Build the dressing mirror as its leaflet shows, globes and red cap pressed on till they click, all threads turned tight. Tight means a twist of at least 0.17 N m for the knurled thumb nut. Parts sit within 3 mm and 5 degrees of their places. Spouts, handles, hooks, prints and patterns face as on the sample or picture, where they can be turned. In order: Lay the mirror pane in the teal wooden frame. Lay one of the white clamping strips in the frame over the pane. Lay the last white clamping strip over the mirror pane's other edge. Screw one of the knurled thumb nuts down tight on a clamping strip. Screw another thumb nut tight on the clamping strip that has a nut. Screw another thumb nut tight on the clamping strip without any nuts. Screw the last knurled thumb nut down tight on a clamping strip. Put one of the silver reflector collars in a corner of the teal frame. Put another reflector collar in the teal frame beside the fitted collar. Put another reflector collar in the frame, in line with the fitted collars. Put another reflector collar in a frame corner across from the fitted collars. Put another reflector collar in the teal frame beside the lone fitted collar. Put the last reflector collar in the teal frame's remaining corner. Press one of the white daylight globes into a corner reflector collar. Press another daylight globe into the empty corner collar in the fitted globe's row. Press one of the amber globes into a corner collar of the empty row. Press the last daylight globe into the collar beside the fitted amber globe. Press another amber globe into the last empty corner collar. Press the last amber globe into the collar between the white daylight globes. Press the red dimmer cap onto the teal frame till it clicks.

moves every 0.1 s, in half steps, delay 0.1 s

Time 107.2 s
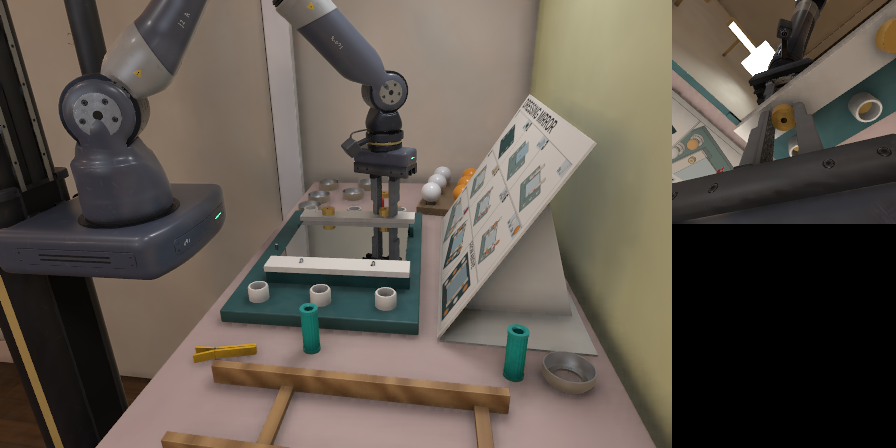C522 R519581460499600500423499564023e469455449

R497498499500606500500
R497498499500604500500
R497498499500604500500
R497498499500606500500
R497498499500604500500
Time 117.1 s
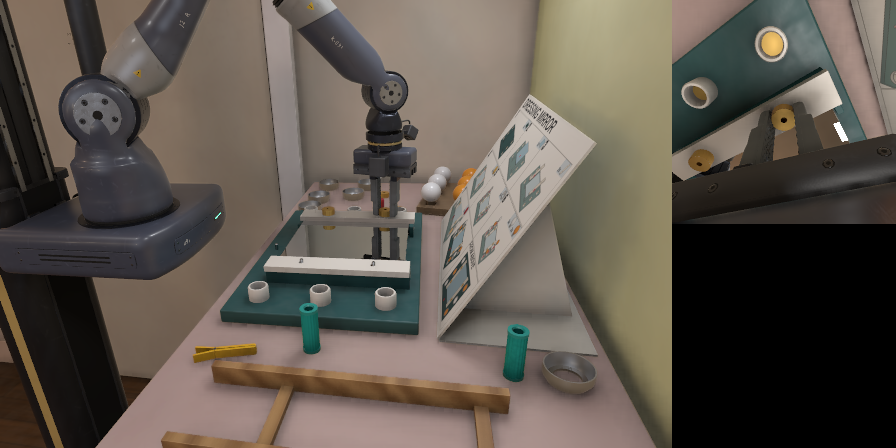C522 R519581460499600500590501456023e469455449

hold
R499498498502504499514
hold
hold
hold
hold
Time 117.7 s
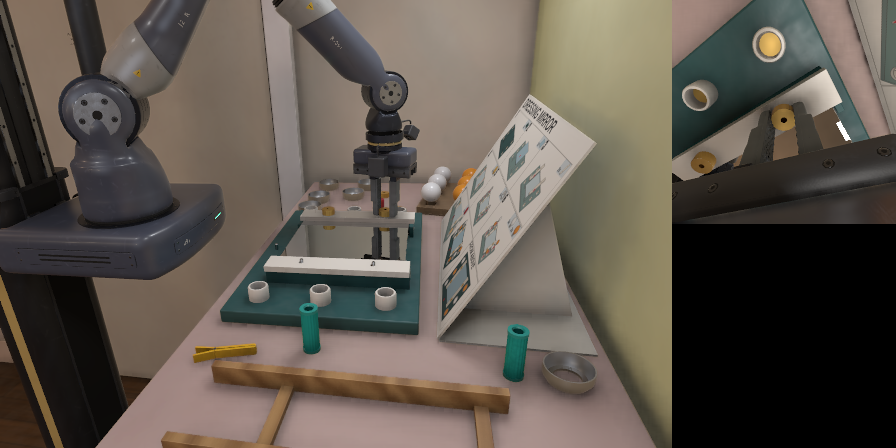C522 R519581460499600500589501454023e469455449

hold
hold
hold
R497496499500500500500
R498478504500494500500
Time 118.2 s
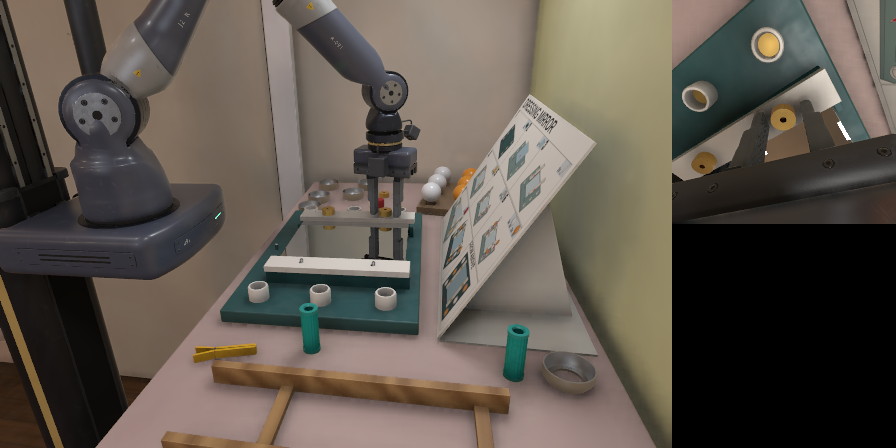C522 R519581460499600501588501453037e469455449

R500460507500486500500
R504458519499466498500
R509466530499444498500
R513476541498428501500
R515484545498418501500
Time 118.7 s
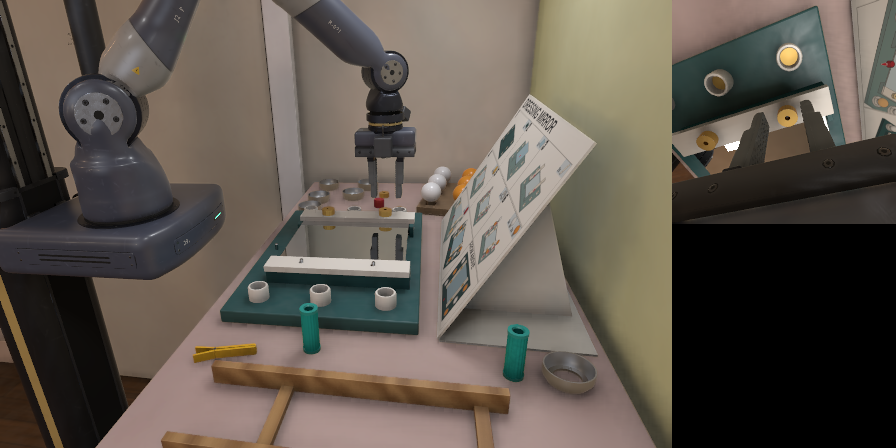C522 R520573464500600500597500476037e465452450

R514490547500416500500
R513492548500414500500
R514496547500414500500
R514498547500416500500
R513498546502418499500
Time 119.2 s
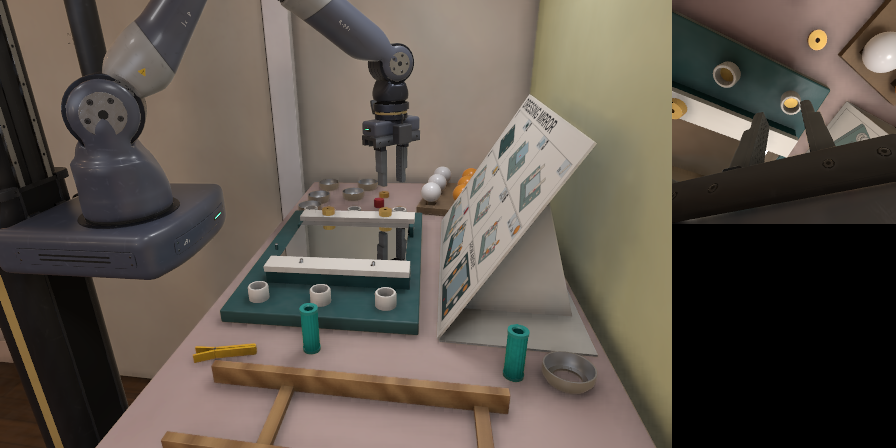C522 R524571478500600499585501552037e466455456

R512498544502422499500
R511500538500430500500
R510502536500434500500
R509502530500442500500
R506504526500448500500
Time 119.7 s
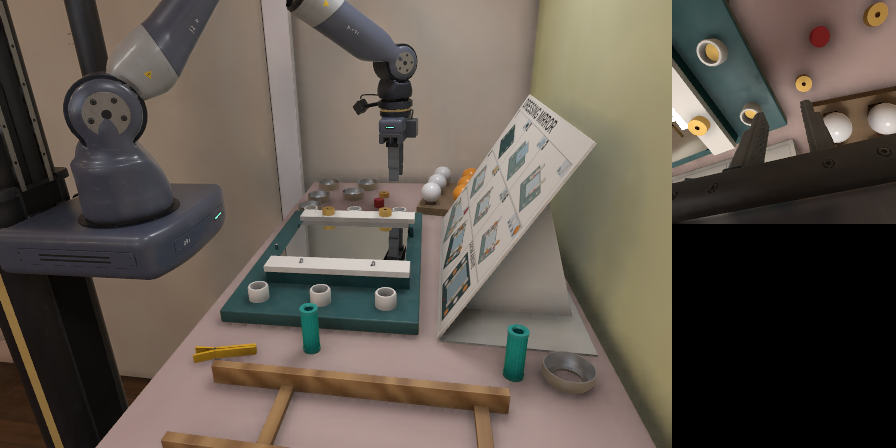C522 R528571490500600500526500597037e468459462

R507504524500456500500
R506504522500462500500
R503506517500470500500
R502508511500476500500
R501510506500484500500
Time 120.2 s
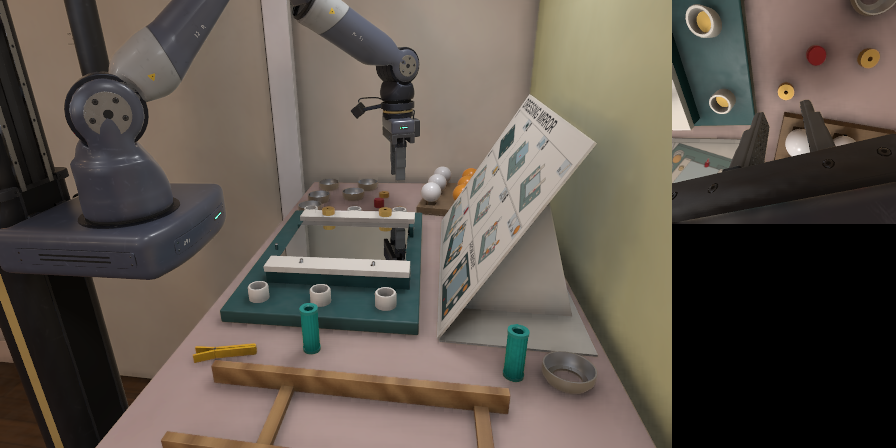C522 R530573496500600500490500599037e470462466

R499510503
R497506499
R499500498502500499500
hold
R499498498
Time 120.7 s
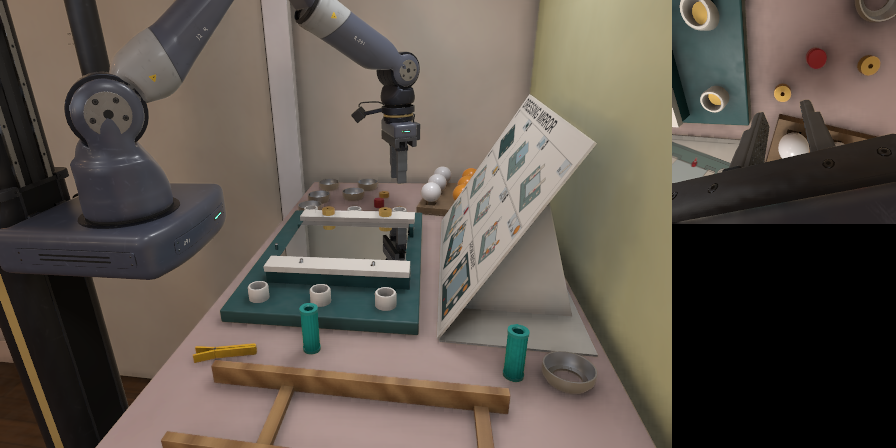C522 R530575497500600500484500599037e471464467

R499502498
R501518497
R501538495
R501554495
R500560496
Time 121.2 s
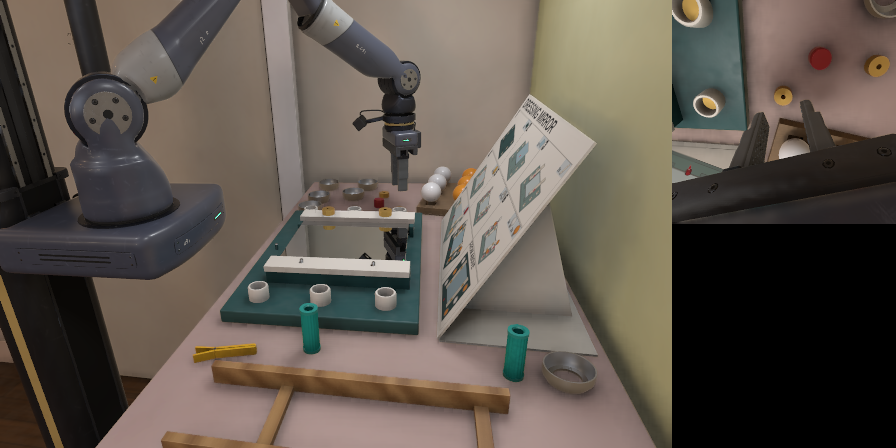C522 R531579497500600500485500599037e472466467

R499556498
R497544499
R497530499
R497520499
R500510500
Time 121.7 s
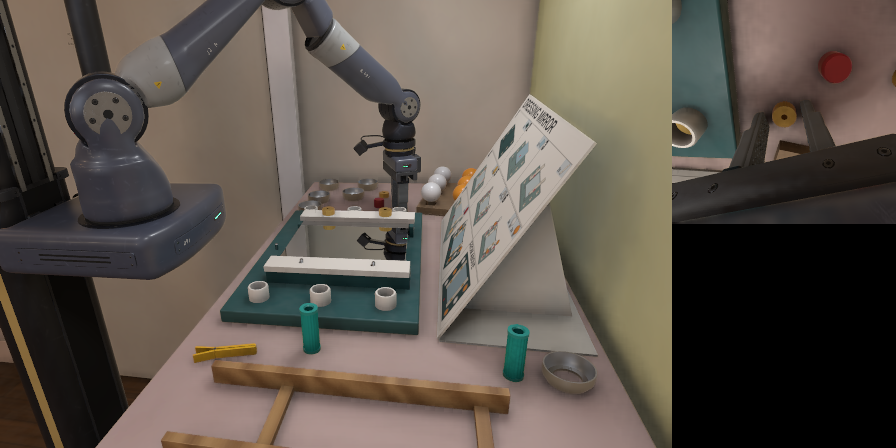C522 R531593496500600500485500599037e477474469

hold
hold
hold
R499498498500500500463
hold
hold
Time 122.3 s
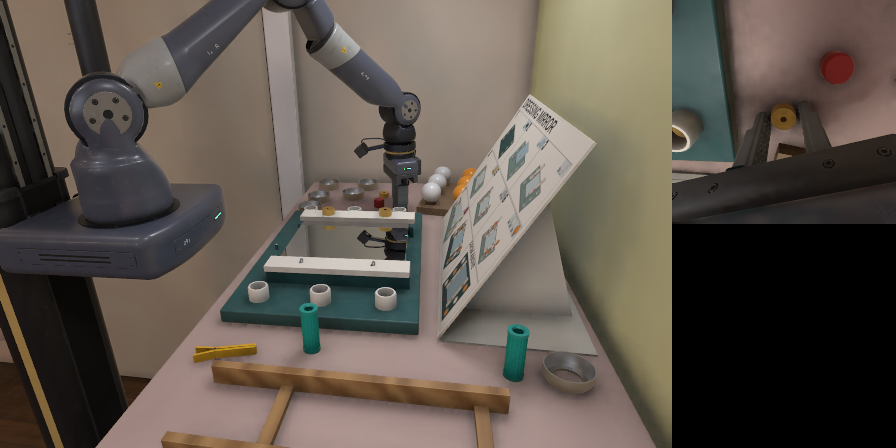C522 R531594496500600500485500599028e478475470

hold
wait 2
R497486499
R497466499
R496440498
R496420498
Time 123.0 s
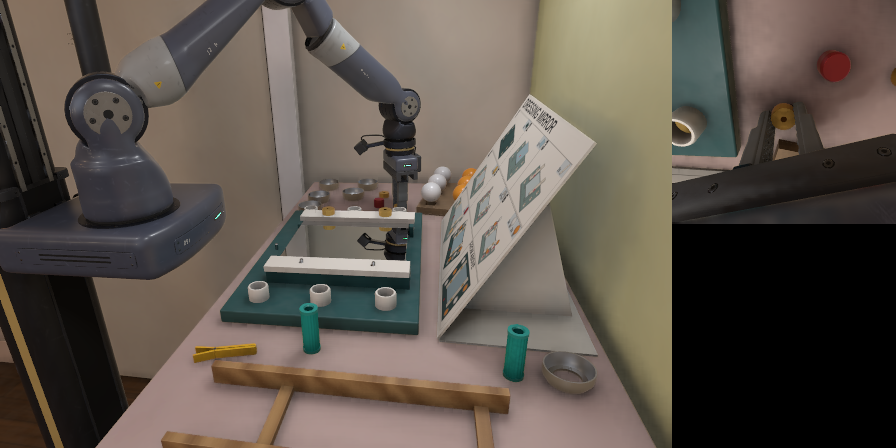C522 R531593496500600500485500599023e477473469

R495402499
R487388498500498500500
R469404483500482500500
R446448456498458501500
R441478425498436501500
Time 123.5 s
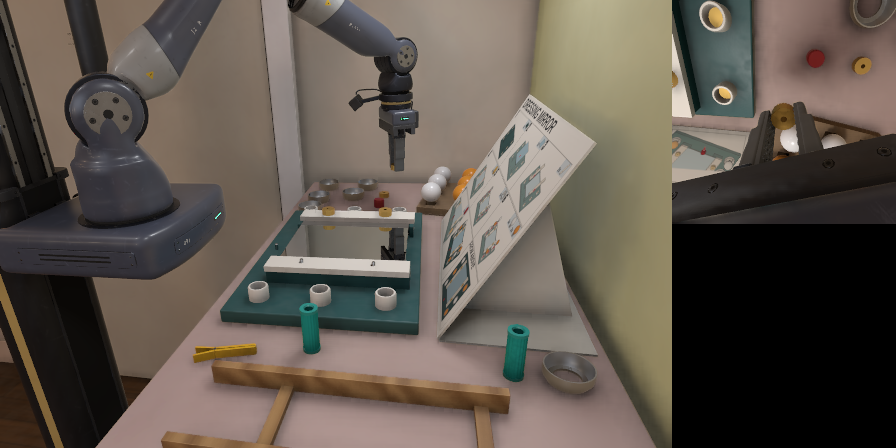C522 R528567495500600500479500598023e466458464

R456494403498422501500
R470498392498416501500
R475500389498414501500
R478498390498414501500
R480498388500412500500
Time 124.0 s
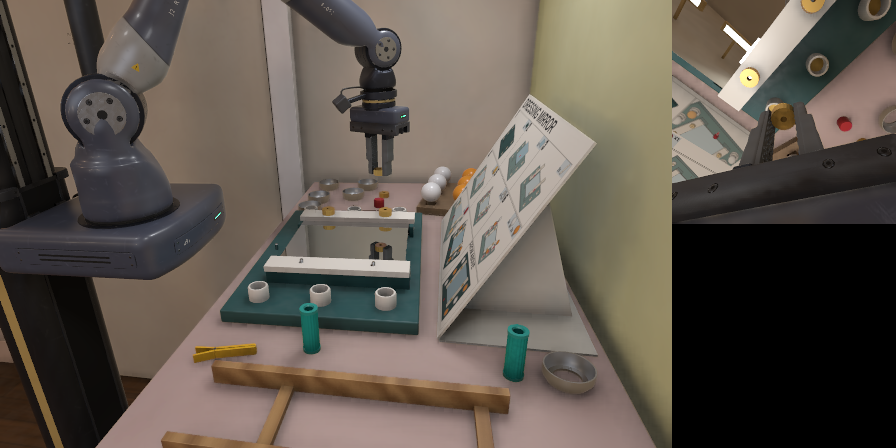C522 R517564470500600500421500561023e458447451

R482498387500412500500
R482500387497414499500
R483500389497416499500
R482500396498418501500
R485500404498424501500
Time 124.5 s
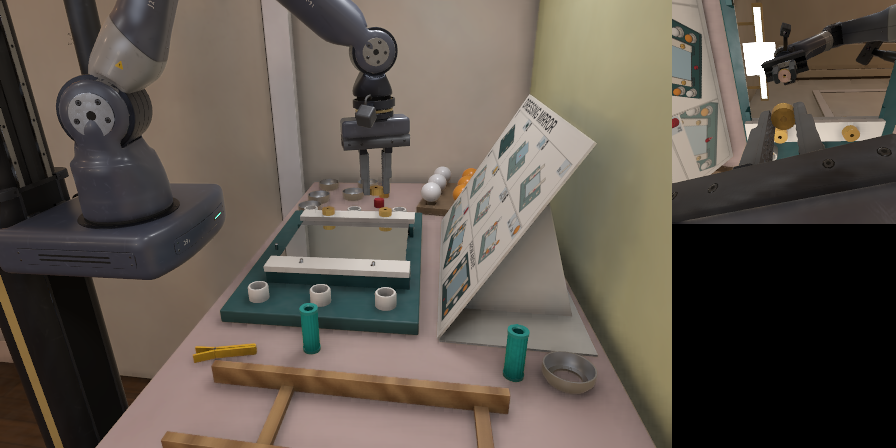C522 R513564443500600500400500493023e455444437

R485500413497432499500
R487502419497438499500
R488506430498444501500
R491510438500452500500
R492514447500458500500
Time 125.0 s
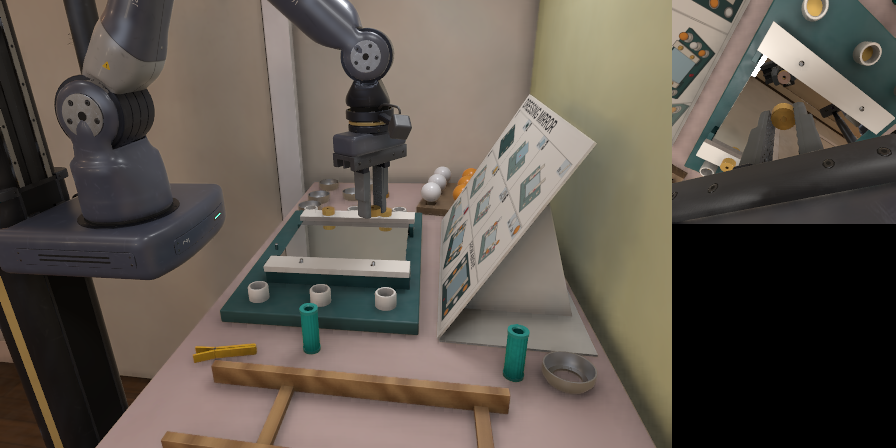C522 R510565419500600500424500435023e454444427

R491518458498468501500
R494522471498478501500
R497522483500486500500
R499518494
R497512499
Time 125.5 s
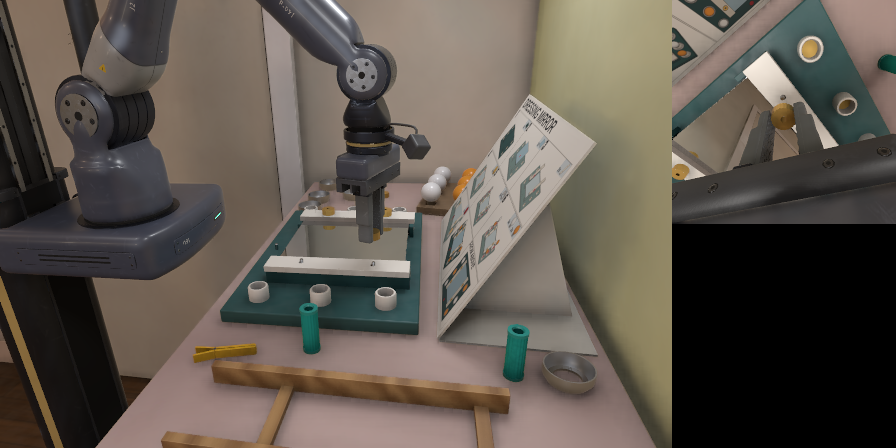C522 R508570408499600500449500414023e457446422

R498504501
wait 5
R498500501
hold
hold
hold
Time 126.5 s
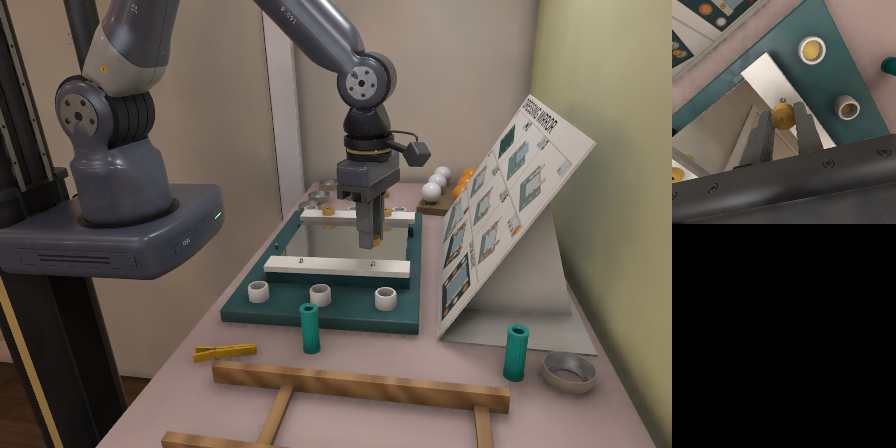C522 R508572408499600500449500414023e458447421

R500516500
R501532502
R501534502
R500526500
R498518501
R498512501
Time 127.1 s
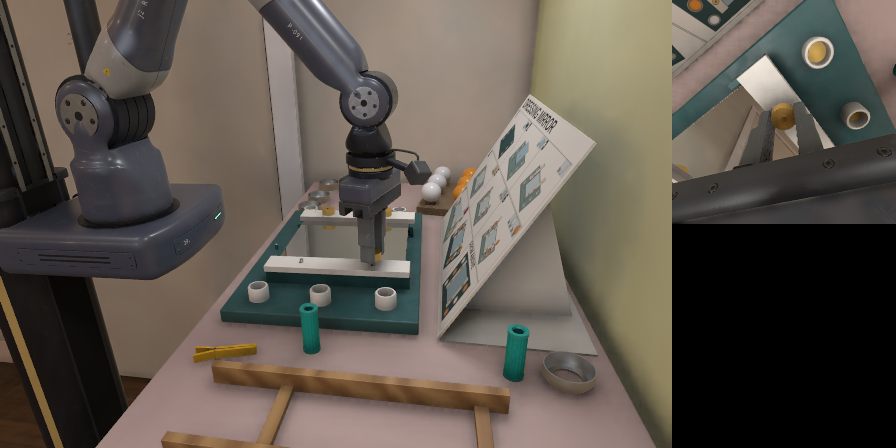C522 R509578408499600500449500414023e462451420

R497506499
hold
hold
R498502501502522499500
R498502501502558499500
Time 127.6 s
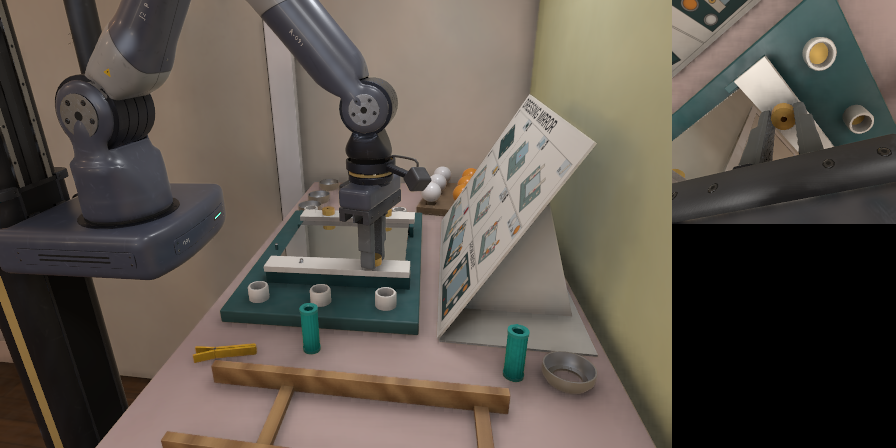C522 R509580408500600500447500415023e463451420

R498500501502584499500
R498500501502592499500
R498500501502594499500
R497502499502592499500
R497502499502592499500
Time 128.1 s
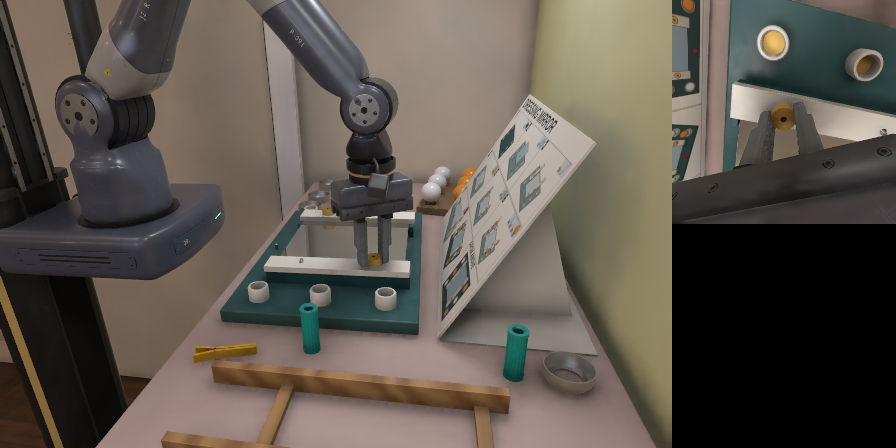C522 R509580408499600500403499477023e463451420

R497500499502594499500
R497500499500594500500
R497502499500592500500
R497502499499594498500
R497502499499594498500
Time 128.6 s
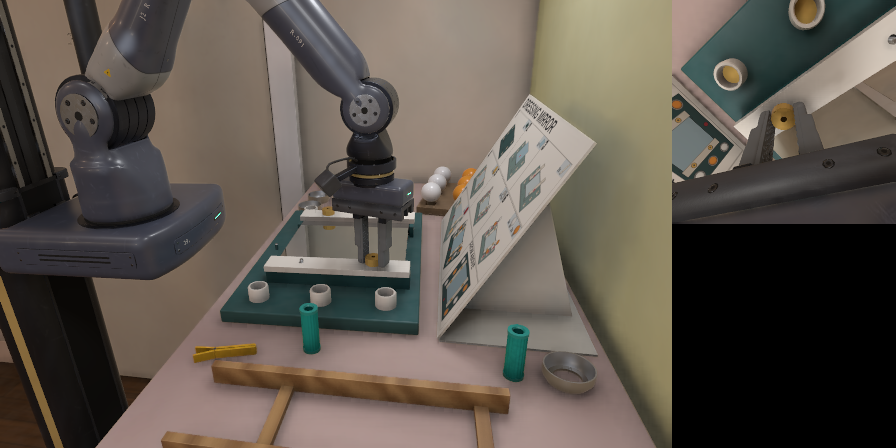C522 R509581408499600500420499559023e464452420

R497502499500592500500
R496500500502592499500
R496500500502594499500
R496502500500594500500
R496502500500592500500
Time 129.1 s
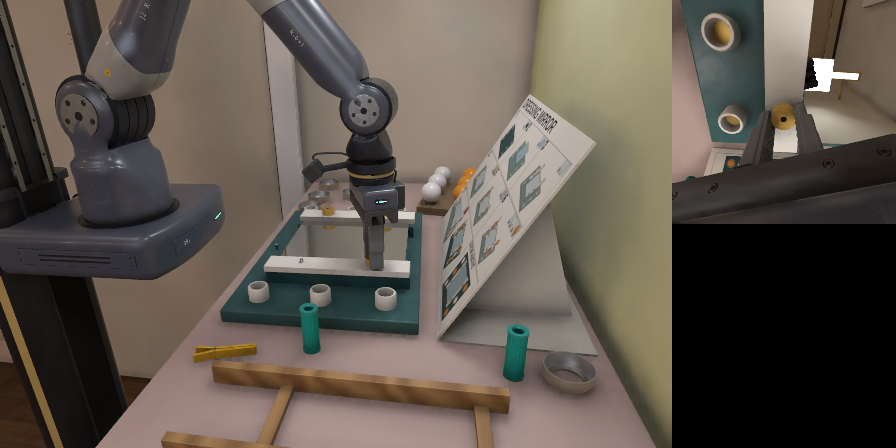C522 R509581408500600500494500600023e463451420

R496500500502594499500
R496502500500592500500
R497502502500592500500
R497500502502592499500
R497500502502594499500
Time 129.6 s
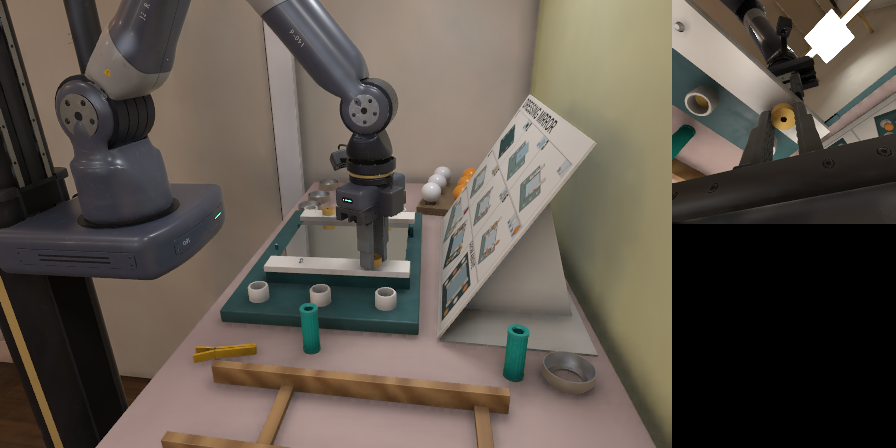C522 R509581408500600500572500570023e464452420

R497502502502594499500
R497502502502594499500
R497502502502592499500
R497500502502592499500
R497500502502594499500
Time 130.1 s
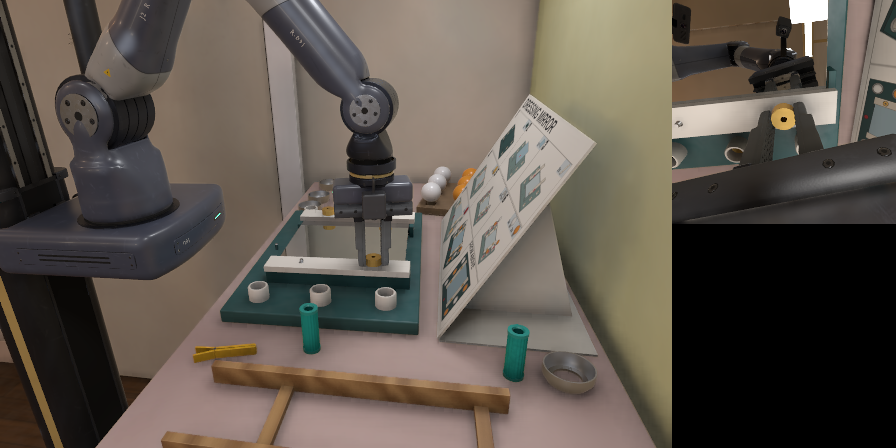C522 R509581408499600500599501490023e464452420

R497502502501592497500
R498502501501594497500
R498500501502594499500
R498500501502594499500
R498502501502592499500
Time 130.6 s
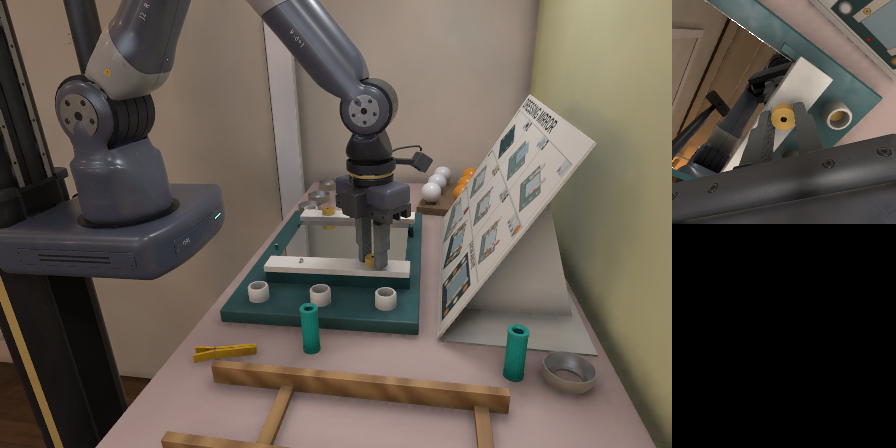C522 R509581408499600500556500417023e464452420

R498502501502592499500
R498502501500590500500
R498502501500558500500
R498502501500522500500
hold
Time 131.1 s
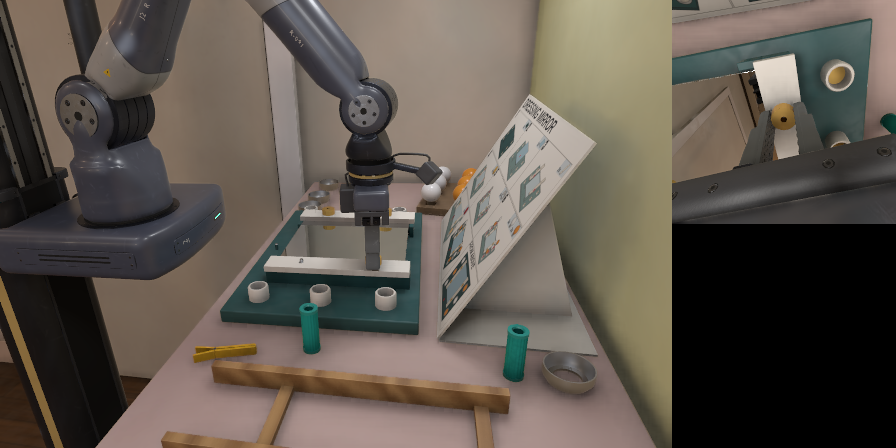C522 R509581408500600500491500400023e464452420

hold
R500498500500500500500
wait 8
R498498501500500500510
hold
hold
R499500498
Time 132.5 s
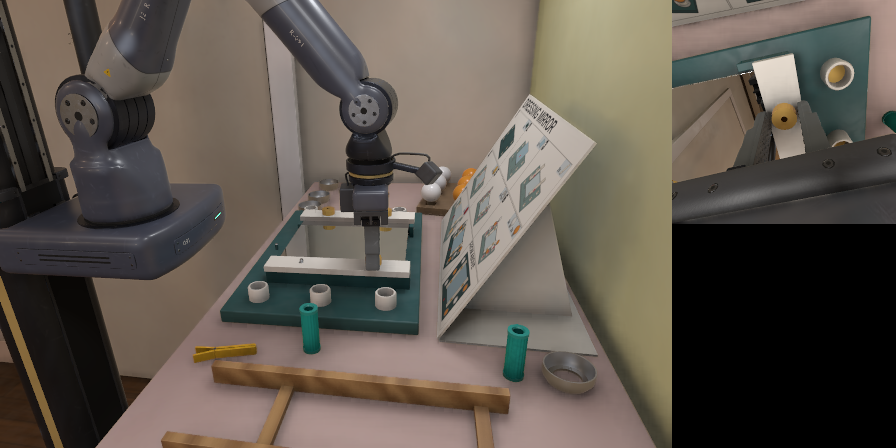C522 R509581408499600500490500401033e463451420

R499500498500474500500
R497502499500430500500
R498502501500400500500
R498500501500390500500
R498498501500388500500
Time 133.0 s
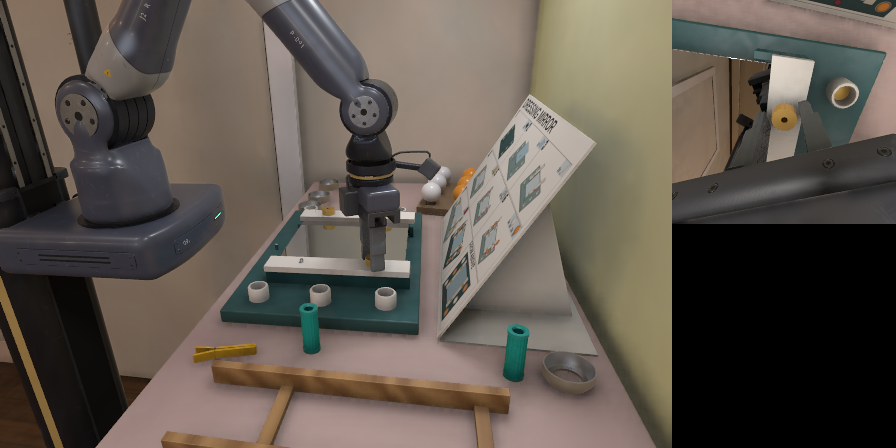C522 R509581408499600500534500406033e464452420

R497498499500390500500
R499498498500388500500
R499500498500388500500
R500500500500388500500
R498500501500388500500
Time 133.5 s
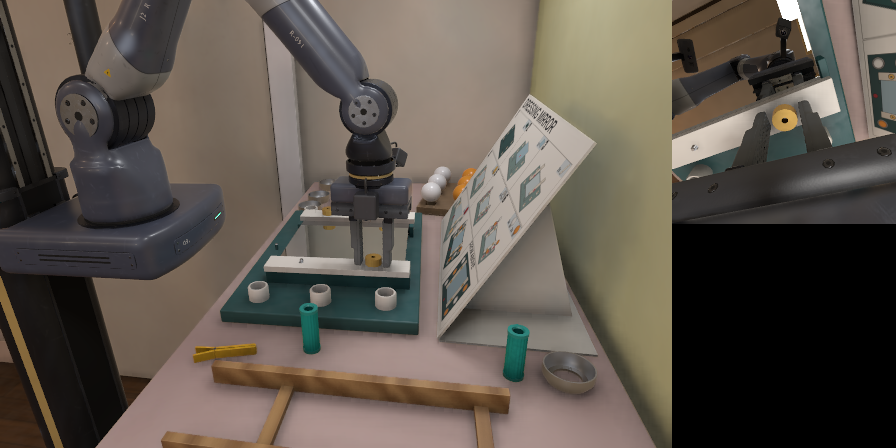C522 R509581408500600500598500481033e464452420

R498498501500390500500
R497498499500390500500
R499498498500388500500
R499500498500388500500
R500500500500388500500
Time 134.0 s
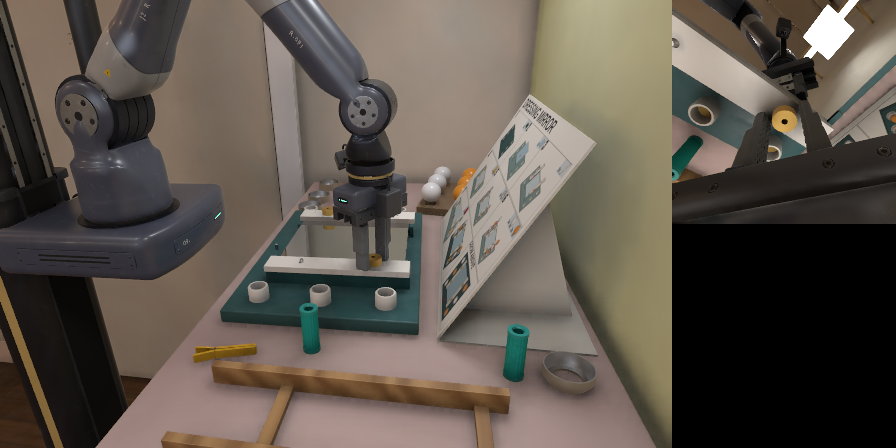C522 R509581408500600500566500575033e464452420

R498498501500386500500
R498498501500390500500
R497500499497390499500
R499500498497388499500
R500498500500388500500
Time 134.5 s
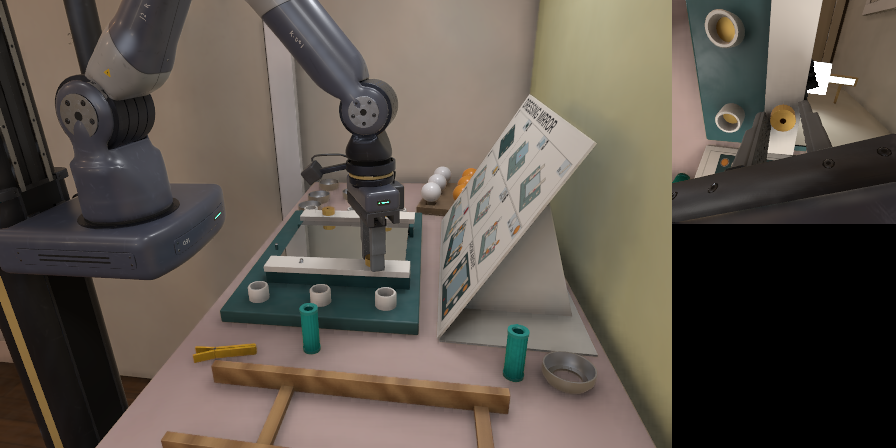C522 R509581408500600501478499598033e464452420

R500498500500390500500
R497498499500388500500
R497498499500388500500
R497500499498388501500
R497500499498414501500
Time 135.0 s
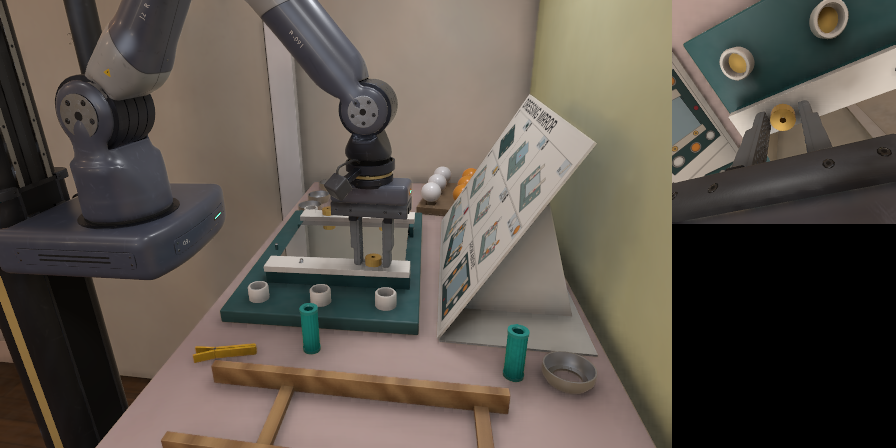C522 R509581408500600501405500531033e464452420

R498500501500458500500
R500498500
hold
hold
R497500499500500500467
hold
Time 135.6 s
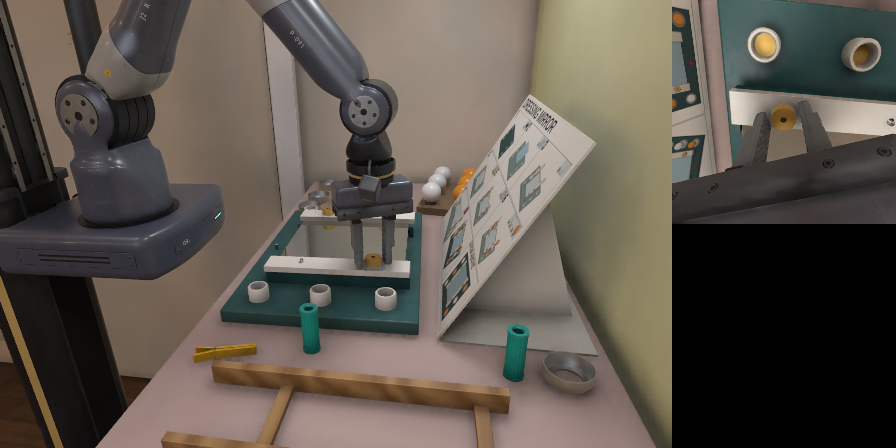C522 R509581408500600500402500481033e464452420

hold
R497498499
hold
hold
R497498499500526500500
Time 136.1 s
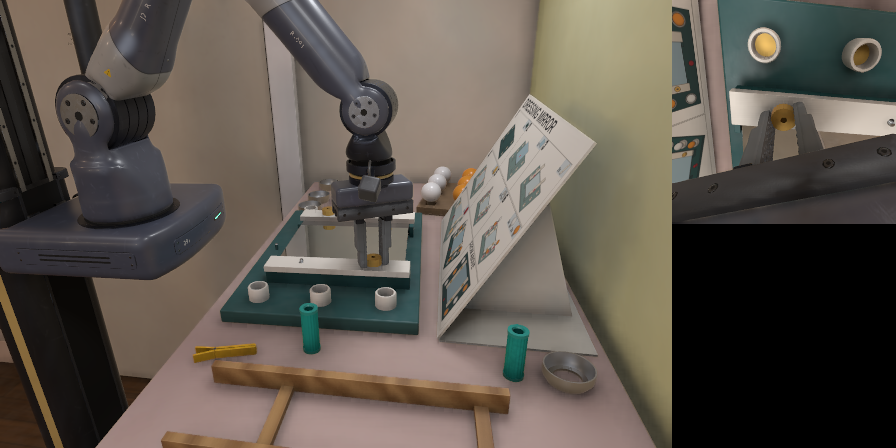C522 R509581408500600500402500481023e464452420

R497498499500570500500
R497498499500600500500
R497498499502610499500
R497498499502612499500
R497498499500612500500
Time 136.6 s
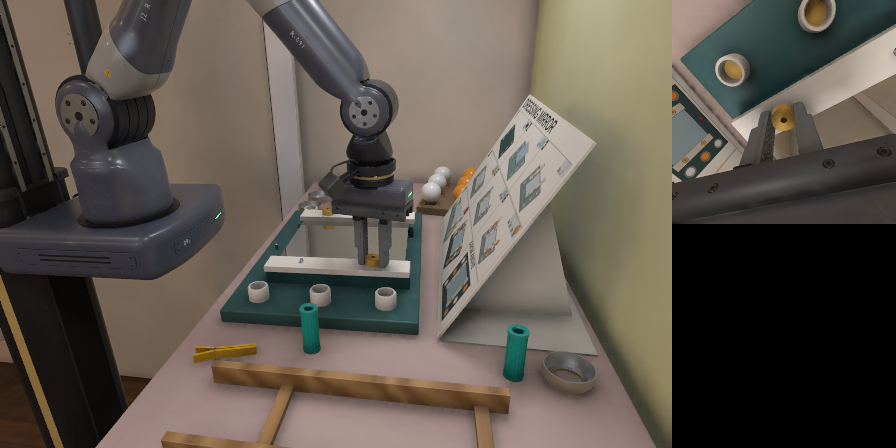C522 R509581408500600501415499553023e464452420

R497498499500612500500
R496498500500612500500
R496498500500614500500
R496498500500614500500
R496498500500610500500
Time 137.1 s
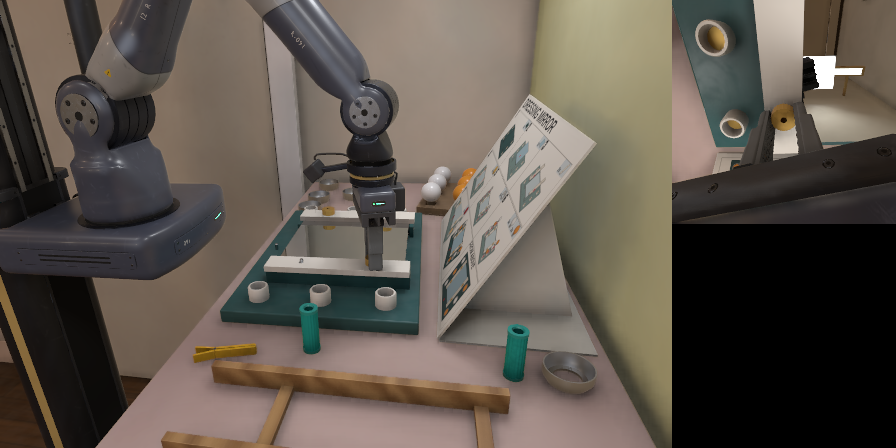C522 R509581408500600500493500600023e464452420

R496498500500612500500
R497498502502612499500
R497498502502612499500
R497498502502610499500
R497498502502612499500
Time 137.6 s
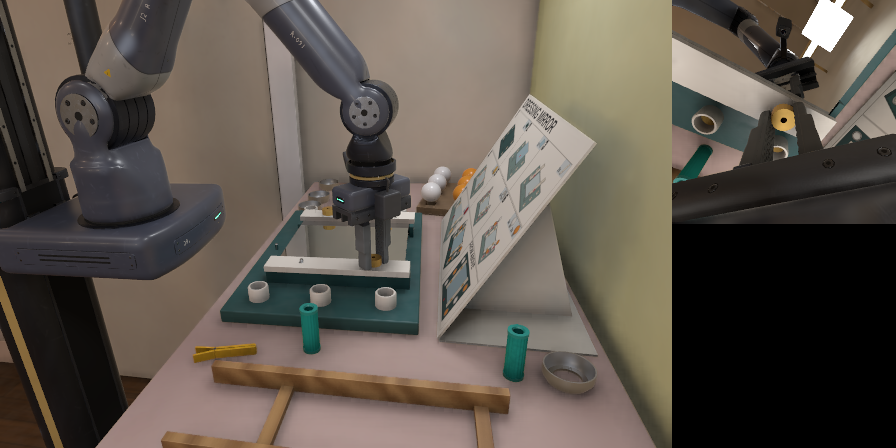C522 R509581408500600500588500548023e464452420

R497498502502612499500
R497498502502614499500
R497498502502612499500
R497498502502612499500
R498498501502612499500
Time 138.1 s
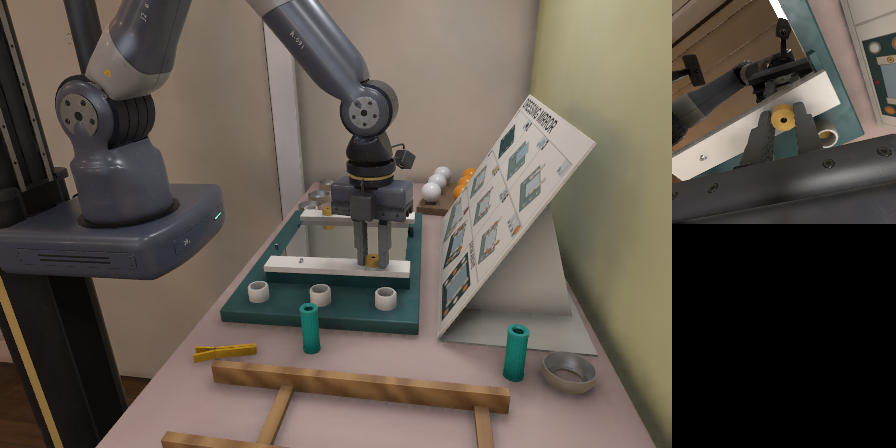C522 R509581408499600500586501449023e464452420

R499498503500614500500
R498498501500614500500
R498498501499612498500
R498498501499586498500
R498498501500542500500
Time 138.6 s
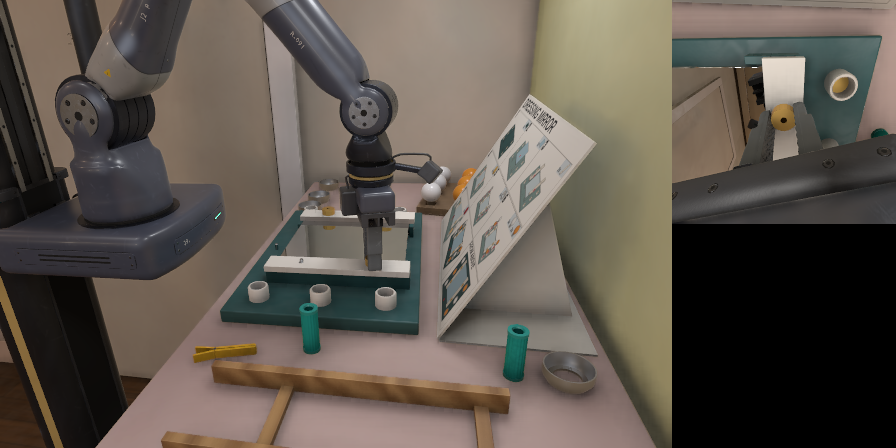C522 R509581408500600500501500400023e464452420

hold
hold
R498498501500500500510
hold
hold
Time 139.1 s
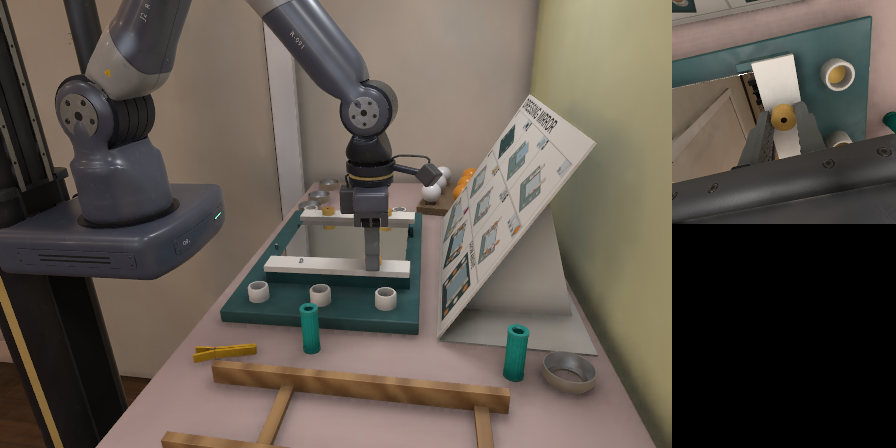C522 R509581408499600500490500401030e464452420

hold
R500500500500492500500
R500500500500454500500
R497498499500412500500
R497498499500394500500
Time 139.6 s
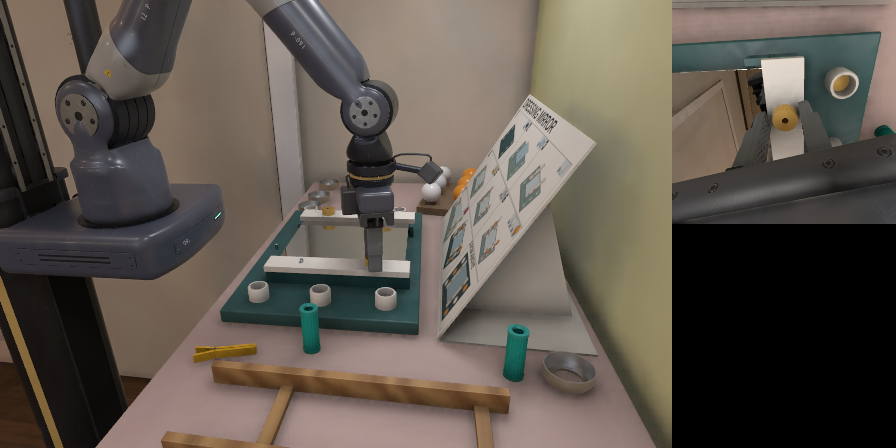C522 R509581408499600500513500401033e464452420

R499498498500388500500
R500500500500388500500
R497500499500390500500
R497500499500390500500
R499498498500388500500
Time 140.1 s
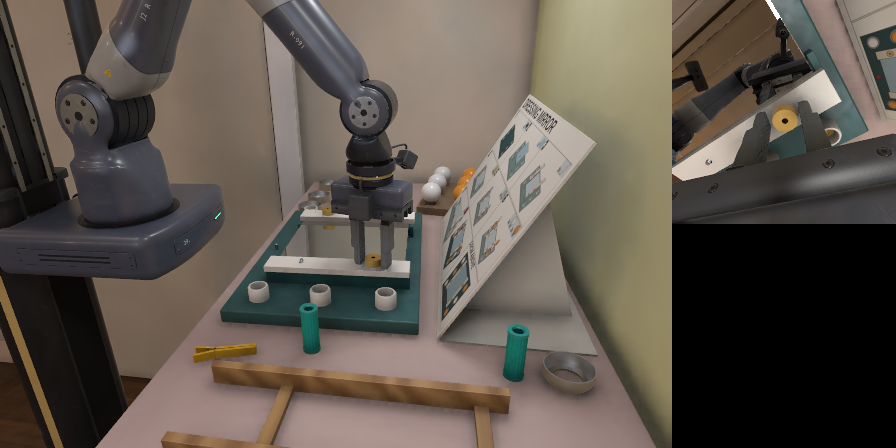C522 R509581408500600500592500460033e464452420

R500498500500386500500
R498498501500388500500
R498500501500390500500
R499500498500388500500
R499498498500388500500
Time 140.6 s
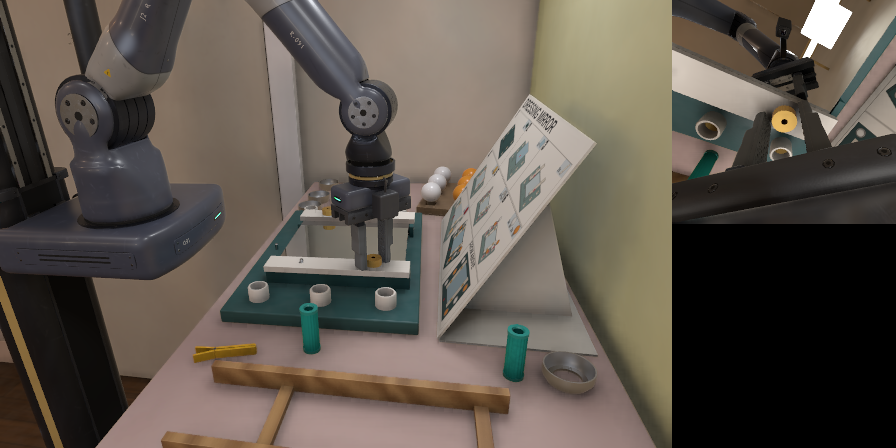C522 R509581408500600500586500551033e464452420

R497498499500388500500
R498500501500390500500
R498500501500388500500
R500498500499388498500
R499498498499388498500
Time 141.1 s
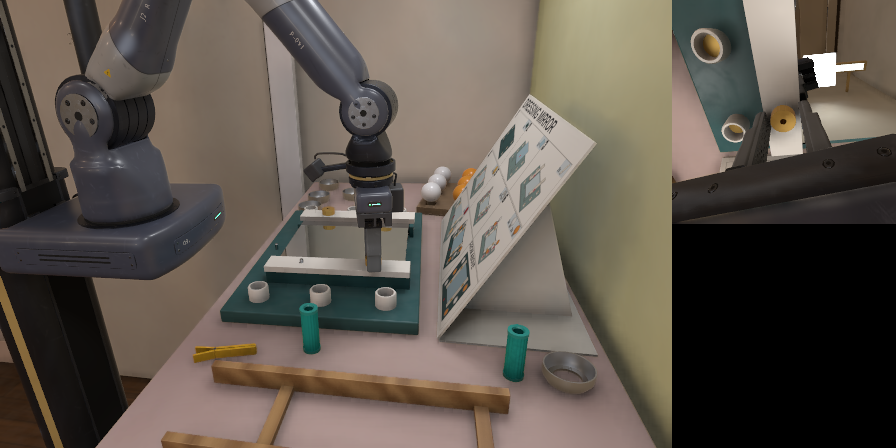C522 R509581408500600501490499599033e464452420

R497498499498388501500
R497500499498388501500
R500500500500388500500
R500500500500388500500
R497498499500388500500
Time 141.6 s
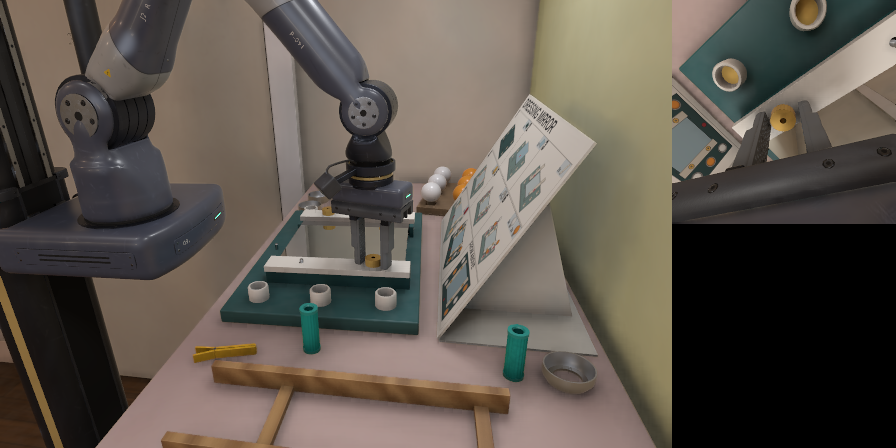C522 R509581408500600501409500541033e464452420

R497498499500396500500
R497498499500434500500
hold
hold
R500500500
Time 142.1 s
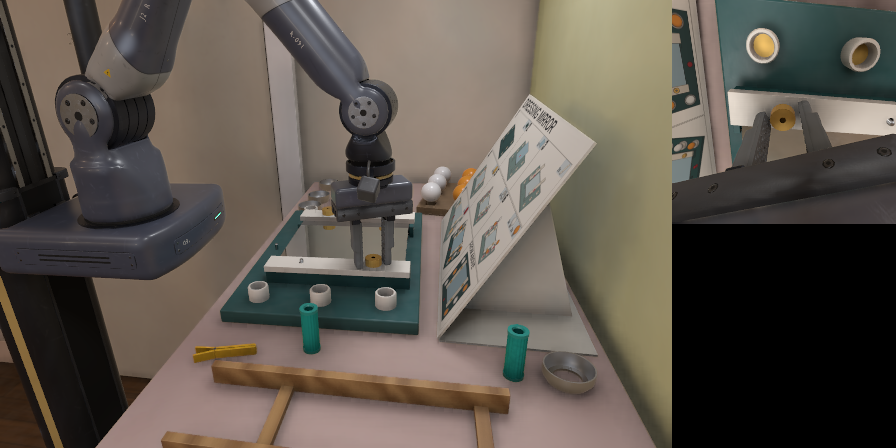C522 R509581408499600501402500482033e464452420

R500500500499500498467
hold
R497498499500500500500
hold
R497498499500508500500
R497498499500546500500
